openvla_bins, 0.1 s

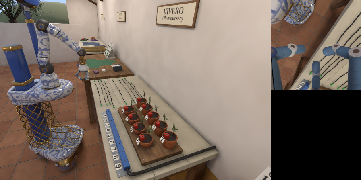R -480 -103 1338, -4 90 44, 94 -11 32, 39, tips 0 -33 135, 21 13 133, -21 13 133. Base. Camera 680, 3 -89 -45

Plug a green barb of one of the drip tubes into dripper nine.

127 134 142 128 142 136 57 128 129 127 128 128 128 128 128 128 128 128 128
